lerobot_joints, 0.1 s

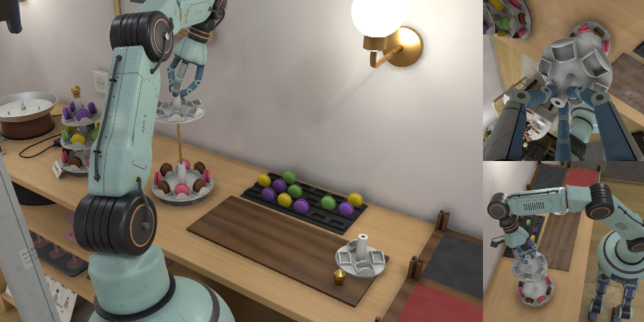R joints 74 30 63 26 101 109, 232 -460 1177, 22 34 -91, -98 8 -21, 18, tips 0 -19 147, 12 7 146, -16 9 147. Torso joints 263. Base. Camera -681 469 1656, 53 -70 -48, -80 -59 -1
{"j1.pos": 73.7, "j2.pos": 30.1, "j3.pos": 62.5, "j4.pos": 26.2, "j5.pos": 100.8, "j6.pos": 109.0, "grip.pos": 13, "thumb_x.pos": 0.0, "thumb_y.pos": -19.3, "thumb_z.pos": 146.8, "index_x.pos": 11.6, "index_y.pos": 7.0, "index_z.pos": 146.1, "middle_x.pos": -16.0, "middle_y.pos": 9.2, "middle_z.pos": 146.8, "t1.pos": 262.8, "forward.pos": 0.0, "left.pos": 0.0, "turn_left.pos": 0.0}

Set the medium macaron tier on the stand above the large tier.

{"j1.pos": 73.7, "j2.pos": 30.3, "j3.pos": 63.0, "j4.pos": 26.3, "j5.pos": 100.7, "j6.pos": 108.9, "grip.pos": 3, "thumb_x.pos": 0.0, "thumb_y.pos": -12.3, "thumb_z.pos": 143.9, "index_x.pos": 5.3, "index_y.pos": 3.1, "index_z.pos": 142.5, "middle_x.pos": -8.0, "middle_y.pos": 1.8, "middle_z.pos": 142.1, "t1.pos": 262.8, "forward.pos": 0.0, "left.pos": 0.0, "turn_left.pos": 0.0}
